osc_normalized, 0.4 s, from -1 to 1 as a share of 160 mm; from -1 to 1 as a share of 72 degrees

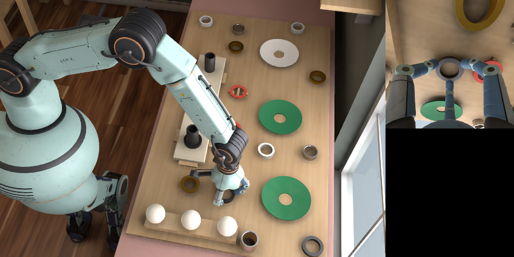R -78 -563 28, 0 -1 -100, 97 -22 0, 50, tips 0 -33 145, 28 17 145, -29 17 145. Base. Camera -686 -619 1187, 57 14 -81, 23 -97 -1

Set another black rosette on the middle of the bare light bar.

[0.018, 0.004, 0.090, 0.000, 0.000, 0.000, 0.51, 0.000, -0.021, 0.013, 0.026, 0.012, 0.019, -0.025, 0.013, 0.020, 0.000, 0.000, 0.000]
